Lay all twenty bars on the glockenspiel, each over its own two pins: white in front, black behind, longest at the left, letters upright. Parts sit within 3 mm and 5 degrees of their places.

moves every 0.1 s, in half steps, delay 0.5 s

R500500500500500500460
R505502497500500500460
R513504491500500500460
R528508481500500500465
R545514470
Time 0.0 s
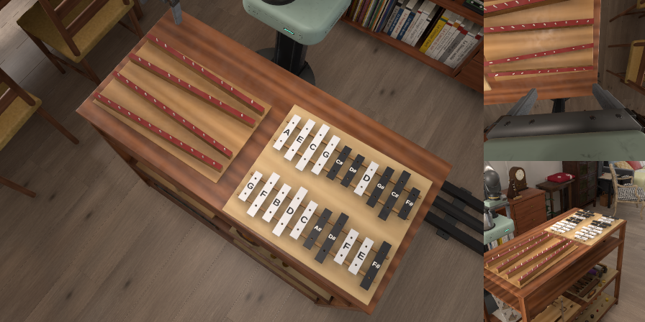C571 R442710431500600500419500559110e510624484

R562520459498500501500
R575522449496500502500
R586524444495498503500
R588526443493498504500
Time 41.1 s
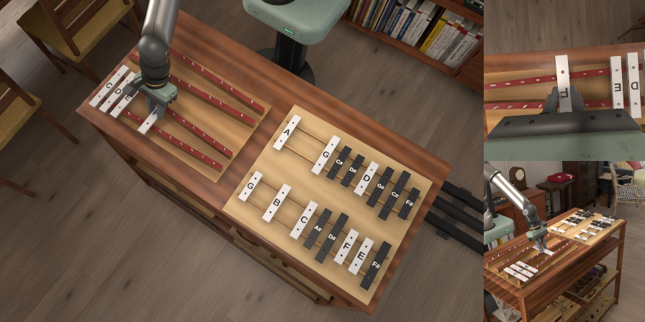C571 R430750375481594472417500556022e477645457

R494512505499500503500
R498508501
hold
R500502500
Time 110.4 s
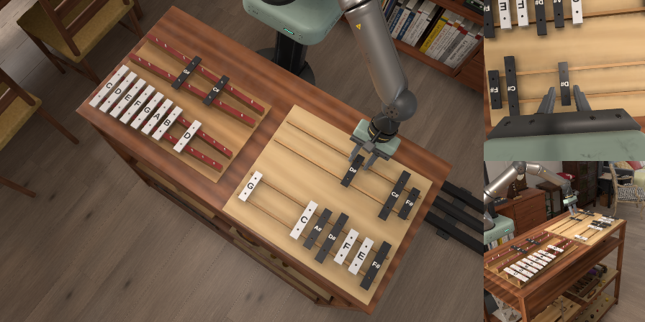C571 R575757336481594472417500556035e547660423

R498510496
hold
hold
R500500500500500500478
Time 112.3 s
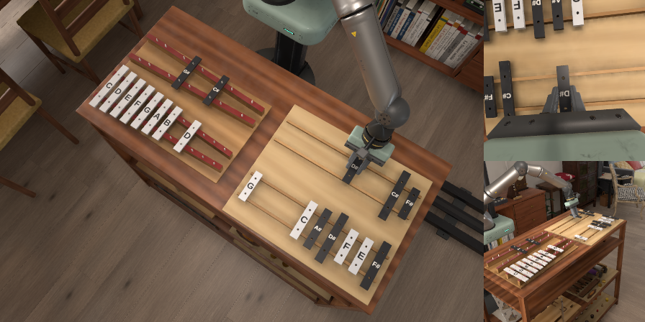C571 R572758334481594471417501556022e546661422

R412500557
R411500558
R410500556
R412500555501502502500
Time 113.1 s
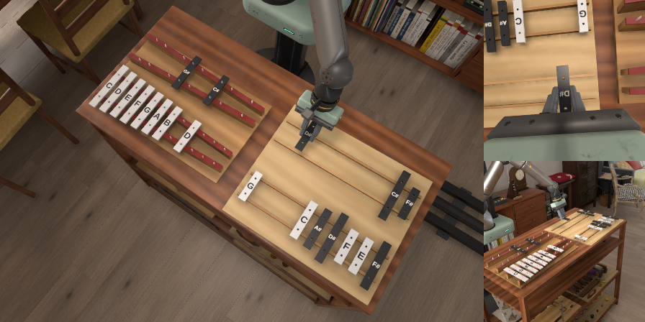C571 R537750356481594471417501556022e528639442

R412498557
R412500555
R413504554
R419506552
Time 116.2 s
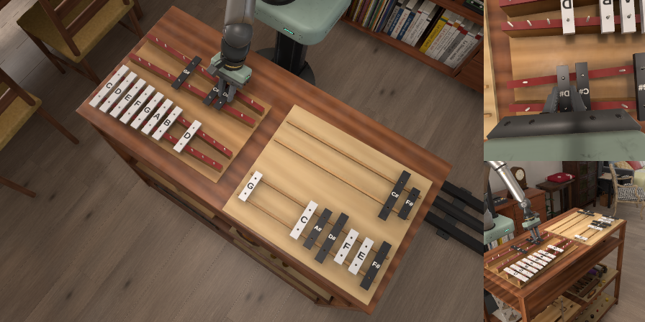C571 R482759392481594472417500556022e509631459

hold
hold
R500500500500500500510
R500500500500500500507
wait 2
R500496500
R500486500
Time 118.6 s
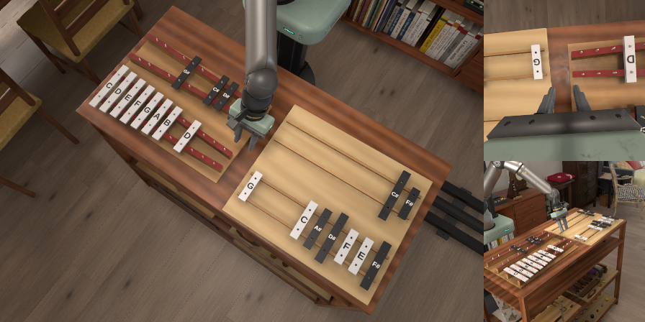C571 R497749346481594472417500556035e508642440

R499512489
R499508494
hold
hold
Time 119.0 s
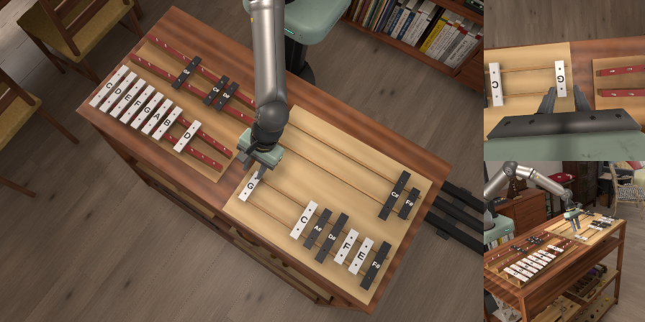C571 R502753328481594472417500556035e510655426

hold
R497508499
R495518496
R494530492
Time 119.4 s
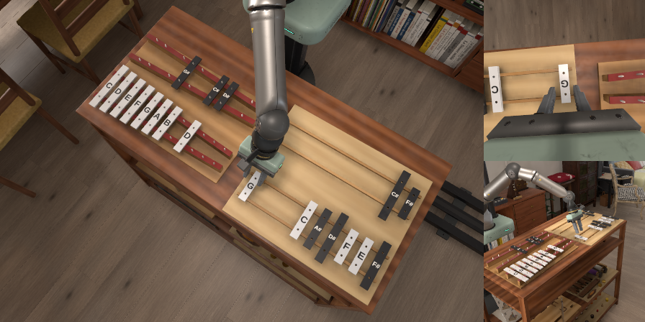C571 R502755326481594472417500556035e510659422

R494540489
R494538489
R495530491499498498500
R497518495
R496510497
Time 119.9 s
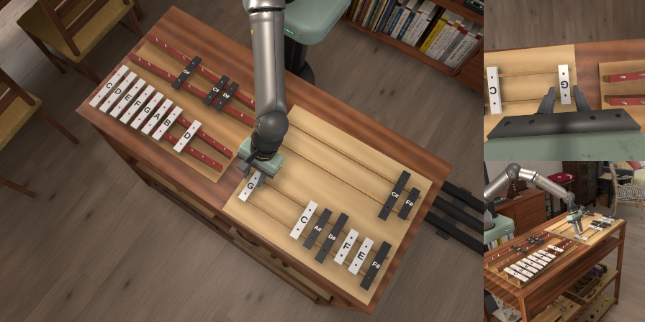C571 R501757325481594471417500556035e510660422

R499504498
hold
R500500500500500500478
hold
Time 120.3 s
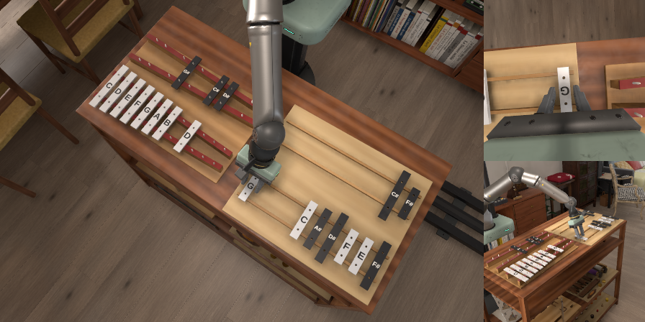C571 R500765323481594471417500555035e509665418

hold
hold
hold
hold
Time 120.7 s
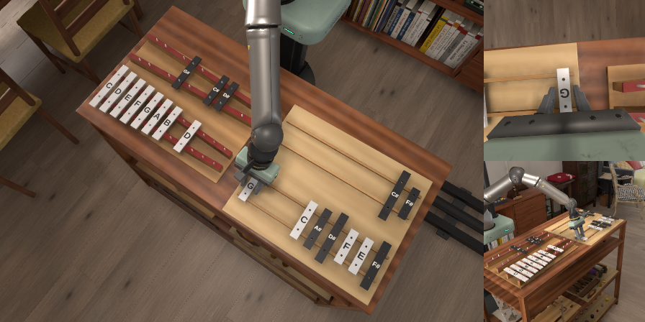C571 R500766322482594471417501555035e509666418

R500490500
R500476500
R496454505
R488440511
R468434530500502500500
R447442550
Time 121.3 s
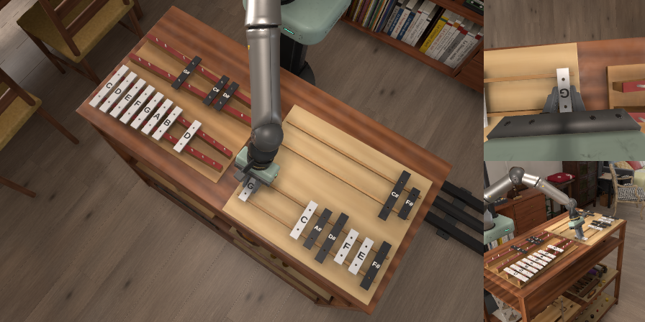C571 R500766323482594471417501555022e509666418

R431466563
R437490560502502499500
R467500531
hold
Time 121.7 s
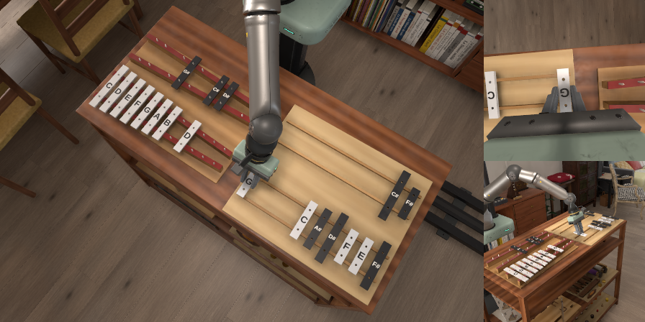C571 R498756324482594471417501555023e508661421

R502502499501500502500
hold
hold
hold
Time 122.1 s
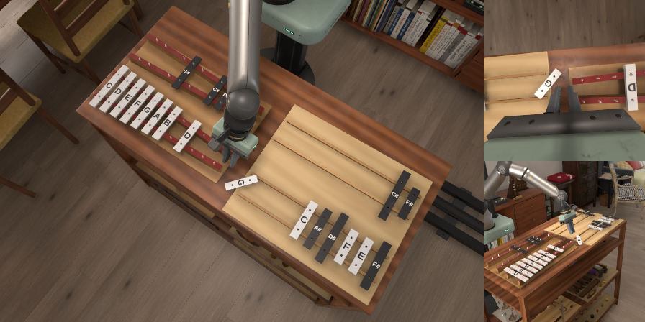C571 R484749337481594472418501557013e503651432

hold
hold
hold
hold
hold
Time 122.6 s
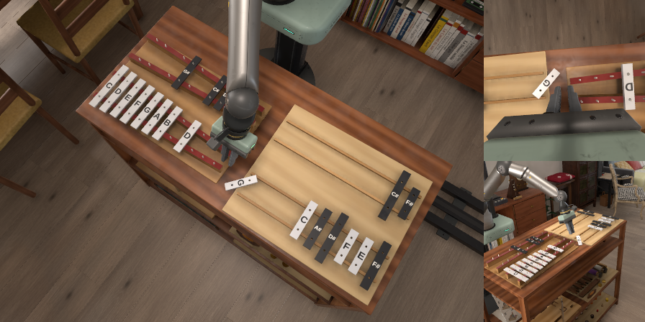C571 R485749337481594472418500557013e502650432

R504504495499506498522
R511508490500514496500
R512510489501522493500
R509508491500528491500
R509506491499532489500
R510508493499532489500
R510508493500532491500
R508506494500532491500
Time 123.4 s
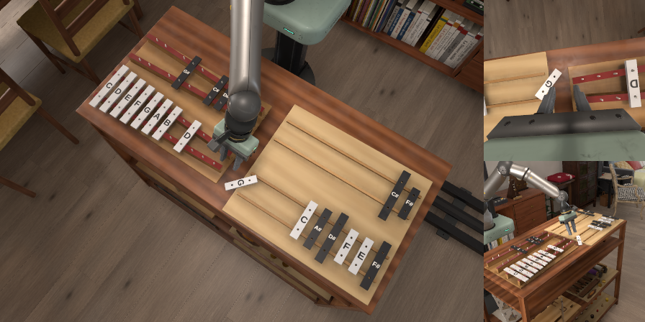C571 R486751335481594473422502562035e503651431

R507506492499532489500
R508508494499532489500
R510506493499532489500
R511506492500530491500
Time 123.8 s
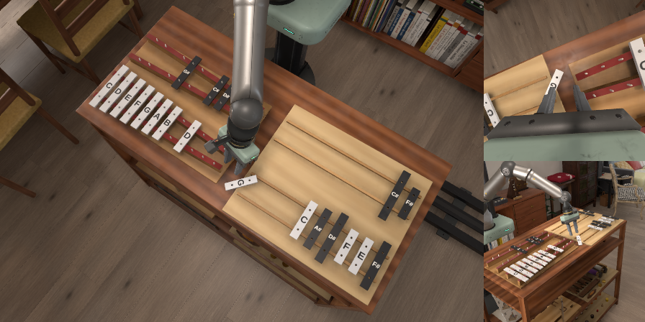C571 R488752334482596477439508579035e505654427

R513510486500528491500
R517514484500526491500
R511510487500516496500
R511508490
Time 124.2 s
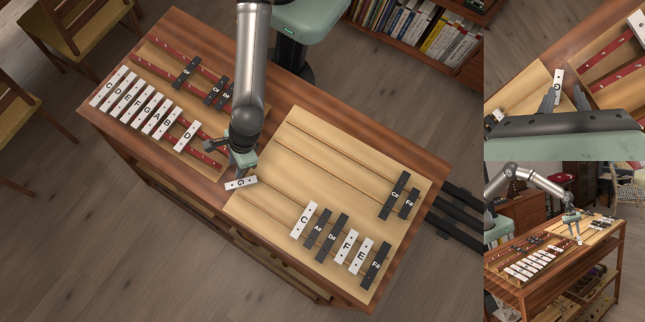C571 R490754332485597481462512592035e507657424

R507504492
R503502496
hold
hold
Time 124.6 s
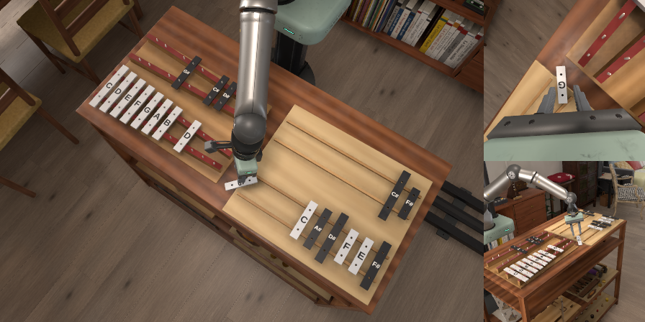C571 R493756329487598484482514597035e509661421

hold
R499508498500500500494
R498518496
R497530495
R495538494501498502500
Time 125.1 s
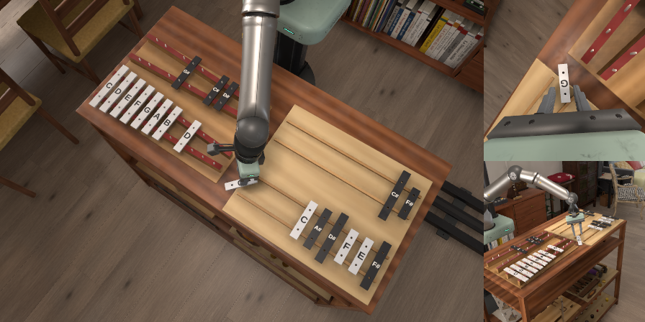C571 R494757328487598484482514597035e510662420

R495538494
R495530496
R496516497
R499510498
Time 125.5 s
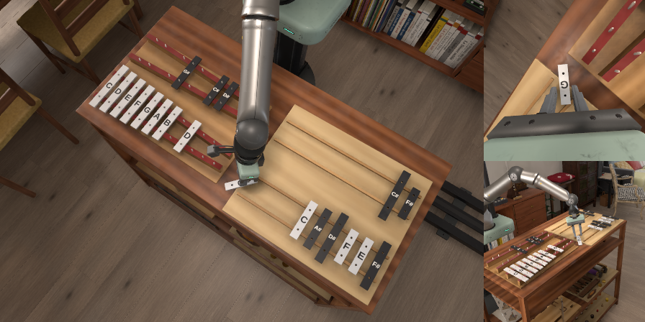C571 R494759328487598484482514597029e510664419

R499504498
hold
R500500500500500500484
R500500500
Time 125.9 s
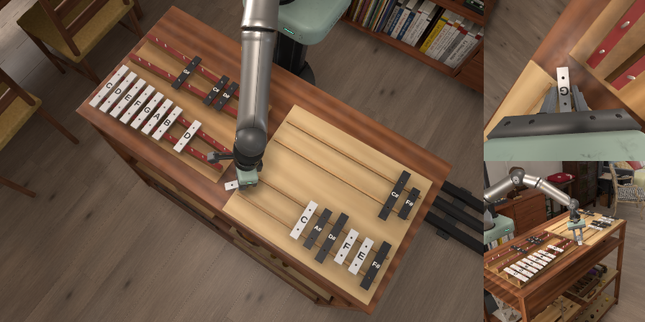C571 R493767326487598484482513597029e509668416

hold
hold
hold
hold
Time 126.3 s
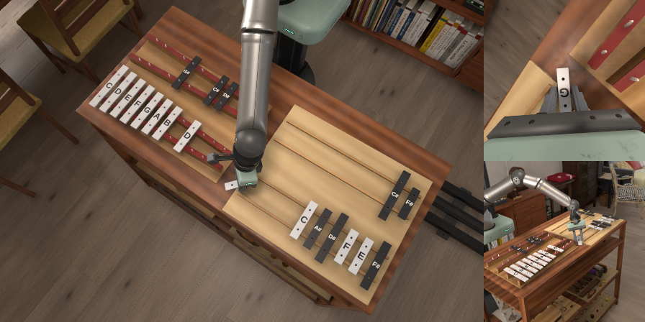C571 R493768326487598484482513597029e509669415

R502490499
R500476500500498500500
R498458501501492502500
R496448505501484506500
R495450507500476509500
R491458509500470509500
R488468511500466509500
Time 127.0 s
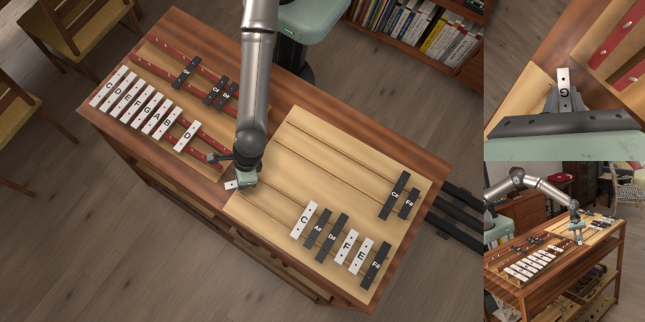C571 R493766326486598484481513597022e509669416

R487474514501466511500
R486478516501466511500
R482482518501466511500e480476526
R480488522500466509500
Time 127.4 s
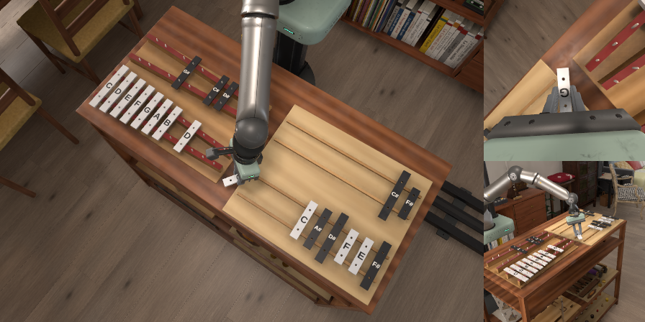C571 R492756327484597482467512594022e510663419

R479492525500466509500
R476496528501466511500
R472502533501468511500
R469508536501478506500
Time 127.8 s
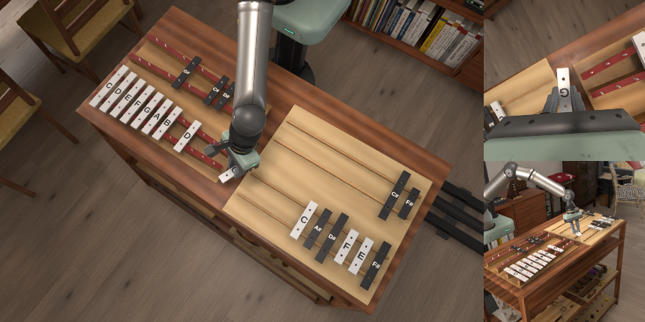C571 R489750330482596478443508582022e508657424

R469514539499486503500
R478518527
R489518513
R496514502
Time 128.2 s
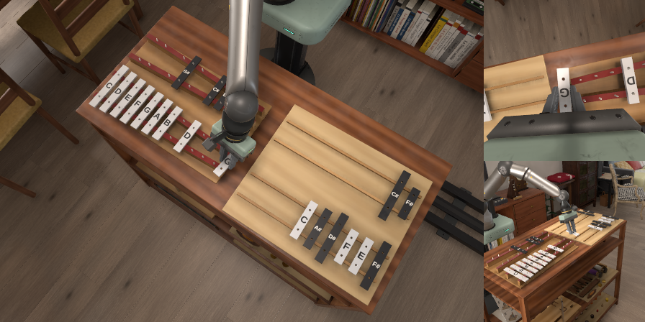C571 R484749336481595474423502564022e503652430

R498508501
R500504500
R500504500
hold
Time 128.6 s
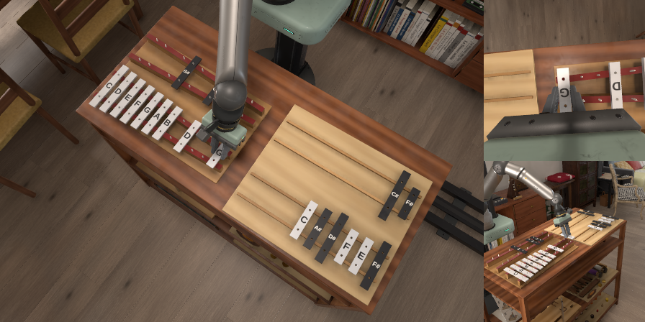C571 R478752343481594471417501556022e500648435

hold
hold
R500502500501500502500
R498504501501498502500
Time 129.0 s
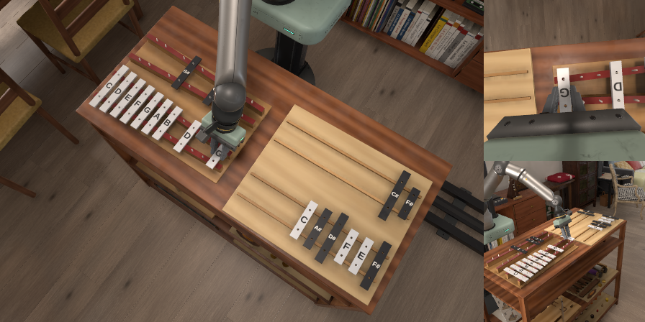C571 R478754343481594472418501557022e499649435

R498506501
R498508501
R500508500
R500510500
R500510500
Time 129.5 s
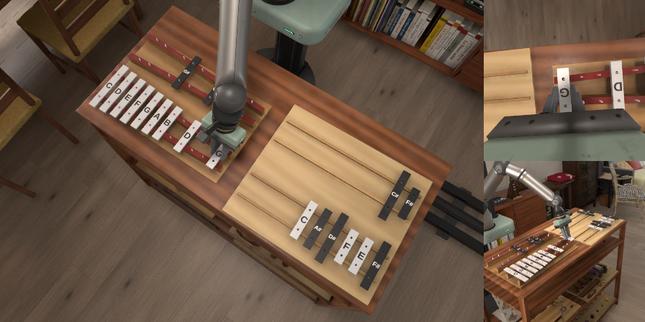C571 R478754343481594472417500556022e499649434

R500510500
R501510502
R501510502
R502508499
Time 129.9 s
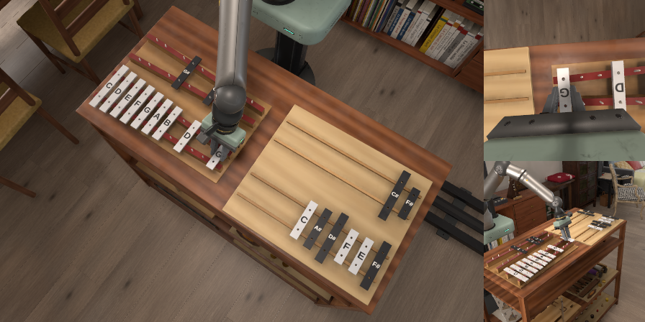C571 R477756343481594472417500556022e499650434

R500506500
R500502500
hold
hold
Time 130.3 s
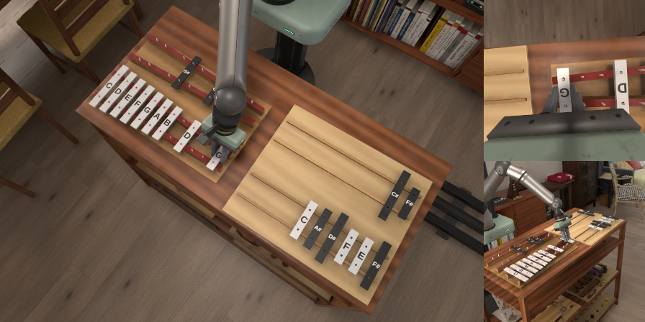C571 R477758343481594472417500556022e499651433

R500500500500500500510
R500500500500500500507
hold
hold
hold
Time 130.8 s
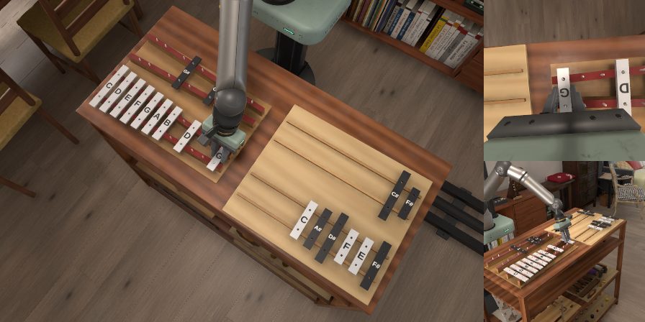C571 R477759343481594472417500556022e499651432

R500492500
R502480499
R507464501
R520454503500500500506
R551456507
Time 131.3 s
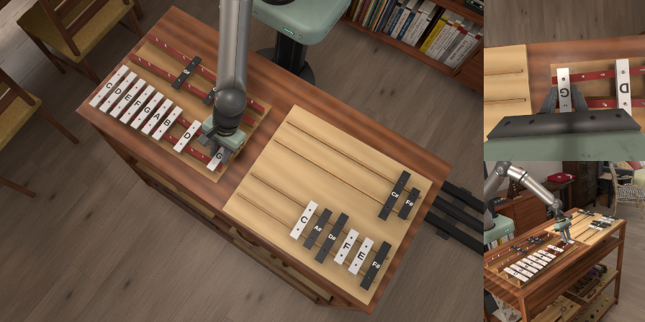C571 R477759343481594472417500556029e499651432

R582470509
R599484512
R604496513
R607500514
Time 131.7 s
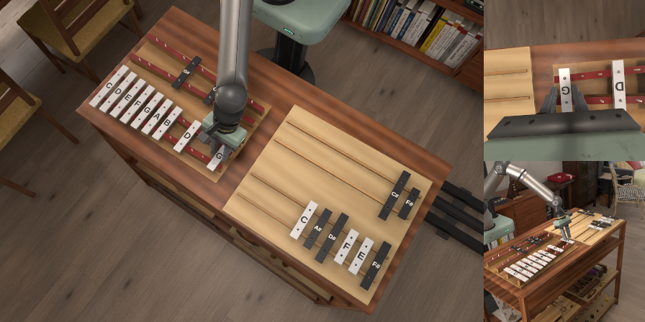C571 R479754343481594472417500556029e500649434

R608500513
R609500515
R608500513
R607500514e541498501
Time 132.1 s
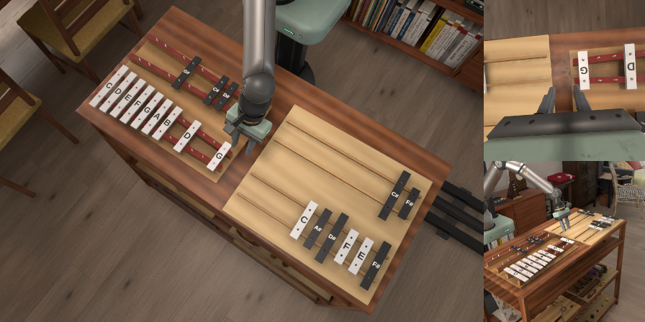C571 R497748346481594472417500556035e509644438

R607500514
R606500512
R605502511
R587504511
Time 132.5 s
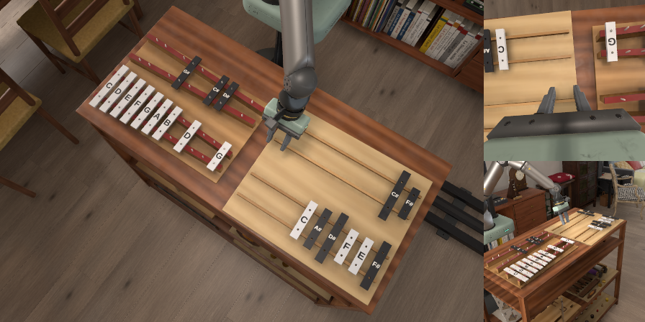C571 R521748349480594472417500556035e521641439

R567504508
R545504504
R526506502
R512506501
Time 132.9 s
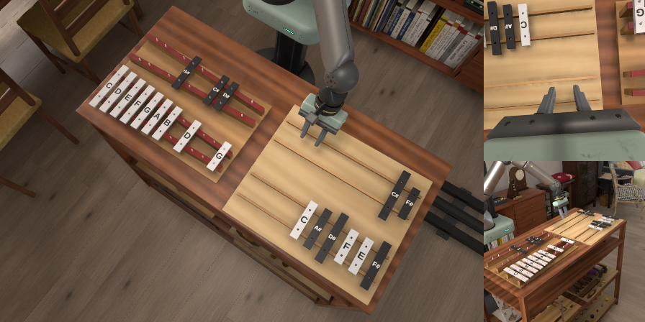C571 R544748352480594472417500556035e531641439

hold
hold
R500500500
hold
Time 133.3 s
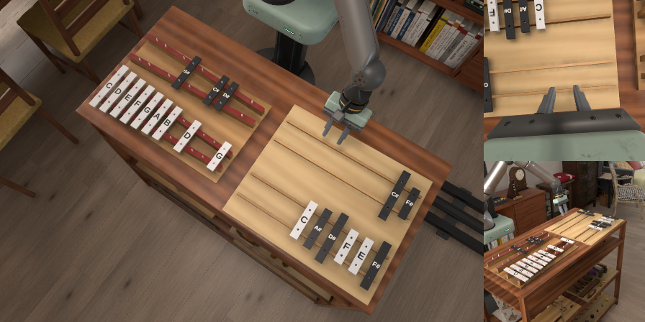C571 R558749353480594472417500556035e538643438

hold
B500503500
B500513500
B499526500
B499539500
B500550500
B499557500
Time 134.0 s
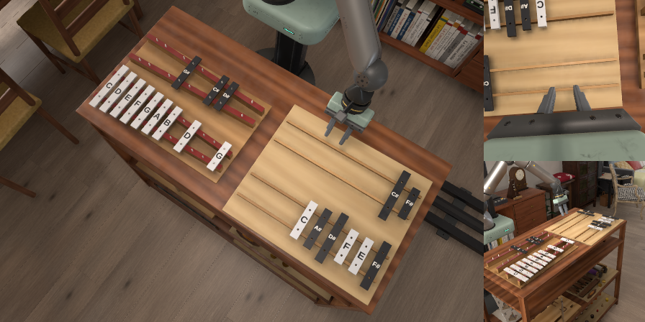C571 R559749353481594472417500556035e539643438

B498560500
B499560500
B500557500
B499550500
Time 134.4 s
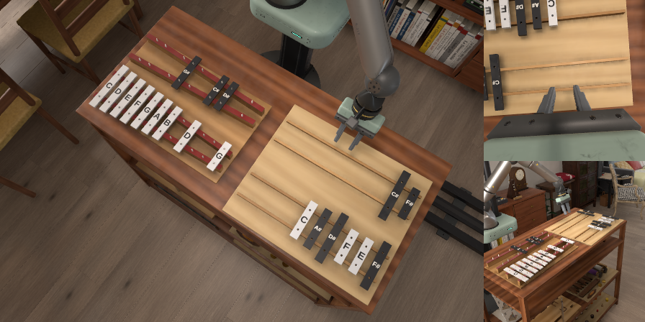C571 R567749347481594472417500556035e547643432

B499541500
B500530500
B499516500
hold
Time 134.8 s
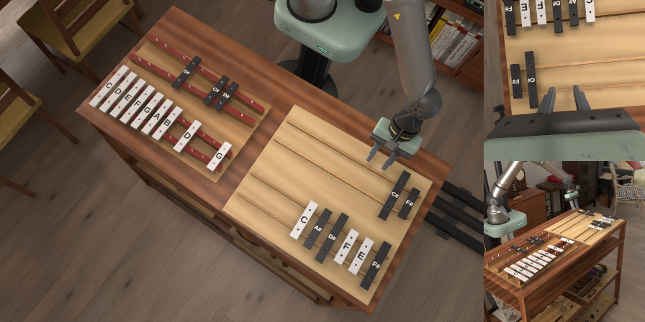C571 R588749332481594472417500556035e569643417

hold
hold
hold
hold
